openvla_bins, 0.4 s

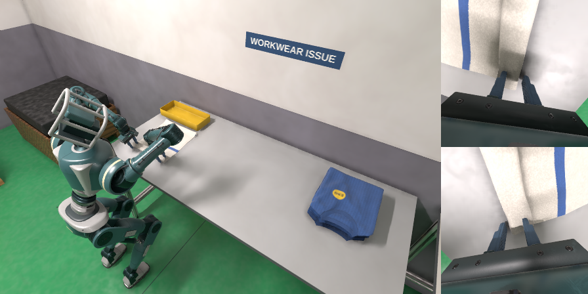R -369 70 1586, 13 63 77, 58 -68 46, 34. L -579 -17 1688, 14 61 78, -56 69 -45, 33. Base. Camera 1923, 0 -75 -66

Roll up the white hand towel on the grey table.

129 131 130 129 128 128 79 128 131 130 128 128 128 77 128 128 128
